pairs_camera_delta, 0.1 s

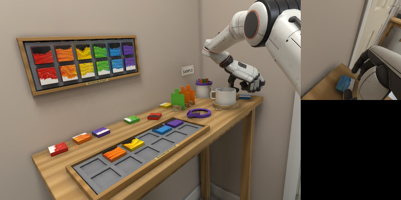R 481 -41 910, 27 78 56, 87 5 -49, 31, tips 22 30 158, 23 103 159, 9 62 105, -14 58 93, -30 55 85. Base. Camera 280, -10 -96 -26

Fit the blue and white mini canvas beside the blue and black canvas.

position x=+4 y=+7 z=+9 thumb thumb_x=+0 thumb_y=+0 thumb_z=+0 index index_x=+0 index_y=+0 index_z=+0 middle middle_x=+0 middle_y=+0 middle_z=+0 little little_x=+0 little_y=+0 little_z=+0
